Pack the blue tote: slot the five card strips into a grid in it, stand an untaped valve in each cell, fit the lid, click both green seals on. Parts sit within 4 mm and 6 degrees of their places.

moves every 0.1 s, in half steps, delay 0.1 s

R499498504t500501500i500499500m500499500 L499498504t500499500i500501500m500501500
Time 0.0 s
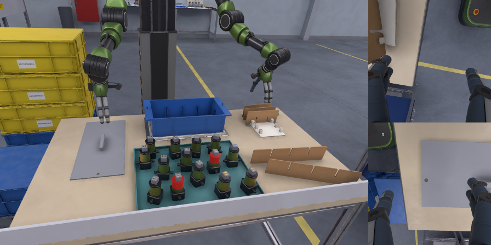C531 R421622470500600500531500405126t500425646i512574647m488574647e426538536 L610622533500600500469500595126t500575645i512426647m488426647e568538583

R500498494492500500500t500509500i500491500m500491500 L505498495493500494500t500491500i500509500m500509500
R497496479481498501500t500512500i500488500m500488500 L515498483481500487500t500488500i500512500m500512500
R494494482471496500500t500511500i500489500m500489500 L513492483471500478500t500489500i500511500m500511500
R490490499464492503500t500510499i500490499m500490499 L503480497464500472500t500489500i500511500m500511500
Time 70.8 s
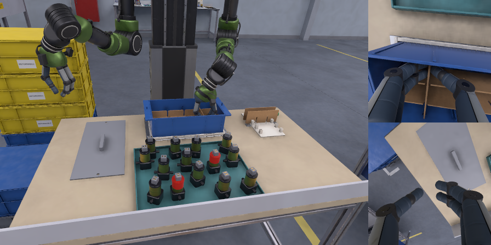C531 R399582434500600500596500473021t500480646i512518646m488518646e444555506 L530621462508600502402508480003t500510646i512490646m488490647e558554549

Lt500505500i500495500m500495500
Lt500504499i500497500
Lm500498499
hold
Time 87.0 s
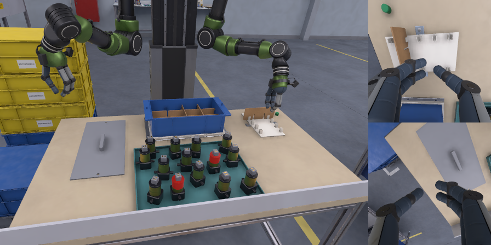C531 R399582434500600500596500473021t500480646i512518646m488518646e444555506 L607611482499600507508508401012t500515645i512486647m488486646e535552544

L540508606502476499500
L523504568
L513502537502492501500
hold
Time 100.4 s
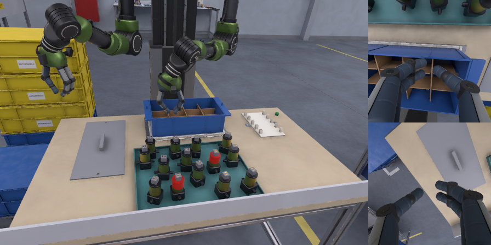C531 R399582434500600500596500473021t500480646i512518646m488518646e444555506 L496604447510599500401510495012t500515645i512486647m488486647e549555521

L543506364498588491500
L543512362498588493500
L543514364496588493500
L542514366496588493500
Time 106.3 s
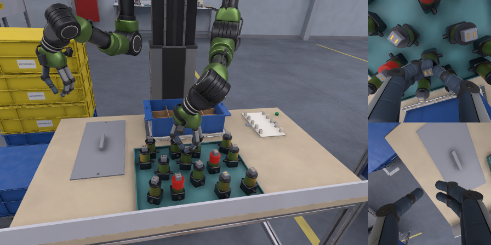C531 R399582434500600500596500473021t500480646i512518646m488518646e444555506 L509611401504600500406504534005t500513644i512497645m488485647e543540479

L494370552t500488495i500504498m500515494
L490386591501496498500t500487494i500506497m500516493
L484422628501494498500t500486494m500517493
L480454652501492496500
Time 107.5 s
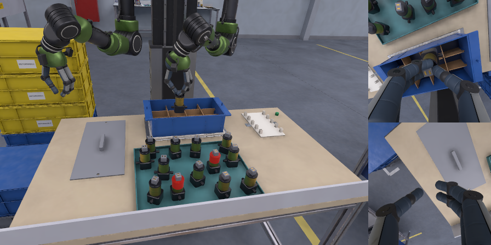C531 R399582434500600500596500473021t500480646i512518646m488518646e444555506 L500587460508600499403508524004t500512644i512497644m488485647e554556530

L495518559
L499512529
L499504510500498500500
hold
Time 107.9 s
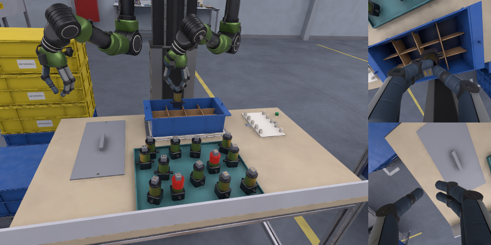C531 R399582434500600500596500473021t500480646i512518646m488518646e444555506 L499589469508600500403508523004t500512644i512497644m488485647e558555535

Li500503499
L501498504500500500500
L501508504500498500500
L501526502501494498500
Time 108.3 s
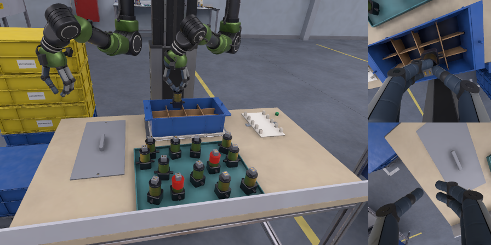C531 R399582434500600500596500473021t500480646i512518646m488518646e444555506 L499590469509600500403508522004t500512644i512497645m488485647e558555535

L502548501
L502564501502494499500
L501576502
L501580502
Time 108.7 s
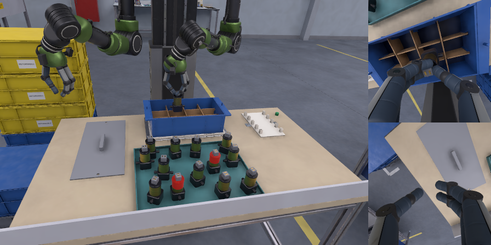C531 R399582434500600500596500473021t500480646i512518646m488518646e444555506 L499597469510600501402509519004t500512644i512497645m488485647e558555536

L501580504i500503499m500519491
L501572502
L501558502
L501542502
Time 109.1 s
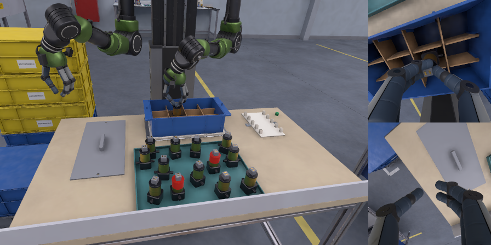C531 R399582434500600500596500473021t500480646i512518646m488518646e444555506 L499608469510600502402509519004t500512644i512497645m488485646e559555537

L501526502
hold
hold
hold
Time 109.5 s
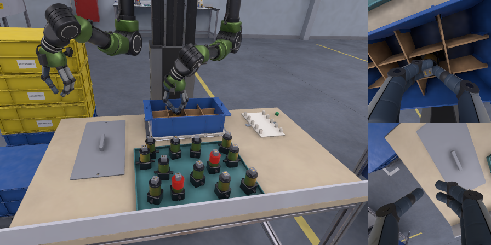C531 R399582434500600500596500473021t500480646i512518646m488518646e444555506 L499614469509600501402509519004t500512644i512497645m488485646e559555537

hold
L501502502t500490496i500501499m500515493
Lt500497499i500501500m500505498
Lt500501500i500499500m500499500
Lt500502500i500498500m500498500
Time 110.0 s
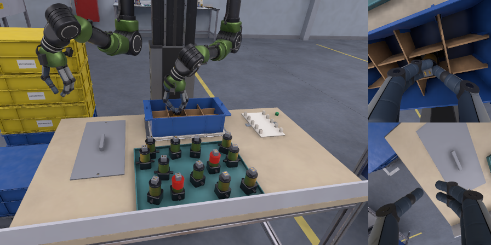C531 R399582434500600500596500473021t500480646i512518646m488518646e444555506 L499614469509600501402509519006t500513644i512496645m488483647e559555537

Lt500504500i500496500m500498500
Lt500505500i500495500m500497500
Lt500509501i500484501m500494500
Lt500511502m500496500
Lt500505502i500489502m500499500
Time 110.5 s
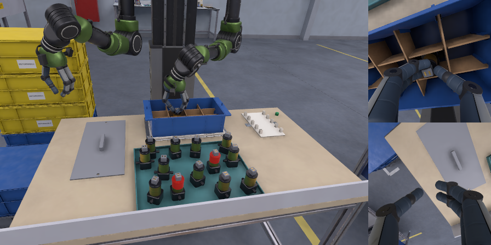C531 R399582434500600500596500473021t500480646i512518646m488518646e444555506 L499615469509600501402509519019t500519644i512487645m488479647e559555537

Lt500500501
Lt500498500
Lm500501500
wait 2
L500478500
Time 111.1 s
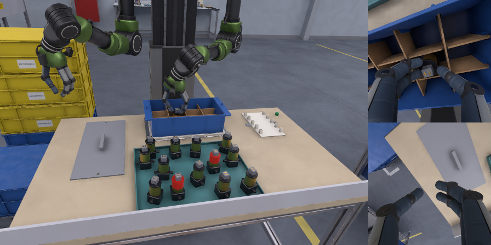C531 R399582434500600500596500473021t500480646i512518646m488518646e444555506 L499615469509600501402509519025t500522645i512479647m488479647e559555537

L500458494498504499500
L500446463498512501500
L501448426497524503500
L503464389499532504500
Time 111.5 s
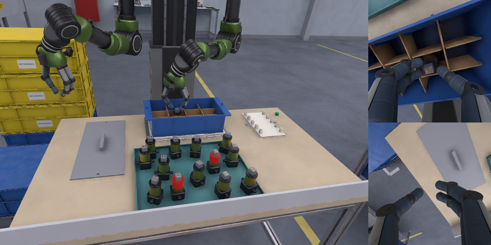C531 R399582434500600500596500473021t500480646i512518646m488518646e444555506 L499609467509600500403509522025t500522645i512479647m488479647e558555536

L503482366499540504500
L502496355499542504500
L502502354499544504500
L503504356498542506500
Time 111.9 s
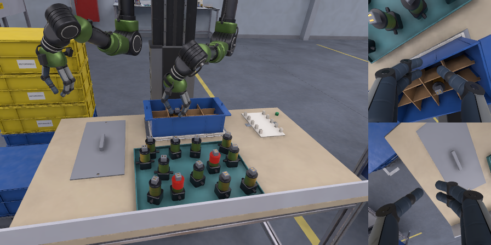C531 R399582434500600500596500473021t500480646i512518646m488518646e444555506 L499606446507600498409507542025t500522645i512479647m488479647e550555520

L503502364498542506500
L504502385499534504500
L503500412499528504500
L502500447
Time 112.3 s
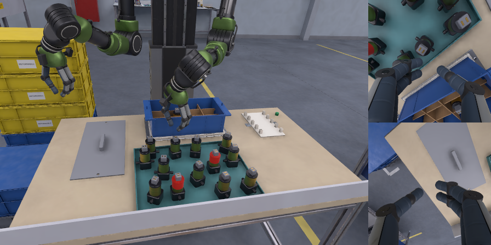C531 R399582434500600500596500473021t500480646i512518646m488518646e444555506 L499607423503600497421504562025t500522645i512479647m488479647e542548495

hold
hold
hold
hold
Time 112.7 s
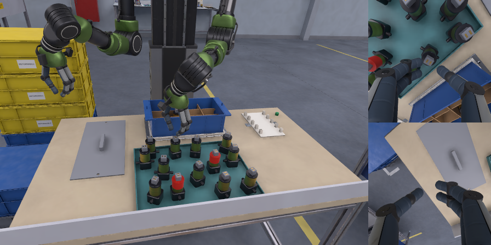C531 R399582434500600500596500473021t500480646i512518646m488518646e444555506 L499607419502600497424504564025t500522645i512479647m488479647e541546491

hold
L501510502500502500500
L501522502
L503532503
